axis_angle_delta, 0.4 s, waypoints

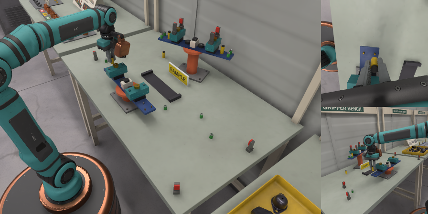R 465 272 137, 0 1 -100, 89 46 0, 16. Base. Camera 221 -806 787, 32 67 -67, 90 -44 0

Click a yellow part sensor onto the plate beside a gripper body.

position: -1.2 -3.3 -1.4; rotation: -0.23 0.09 -0.97 3.1; gripper: 0.0
base: 0.0 -0.1 0.0
